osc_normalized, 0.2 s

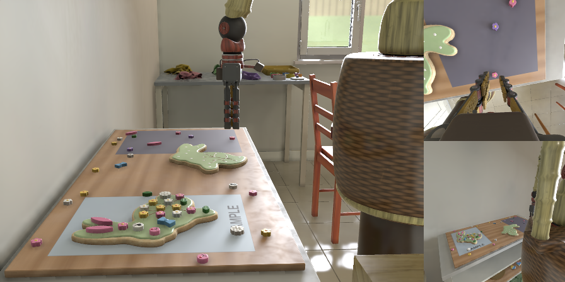R 515 -170 70, 0 0 -100, 22 -98 0, 26. Base. Camera 118 1092 353, 33 -91 -25, -94 -34 -1

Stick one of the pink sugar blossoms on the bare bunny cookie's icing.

[0.006, -0.003, -0.030, -0.007, -0.016, 0.000, 0.61, 0.000, 0.000, 0.000]
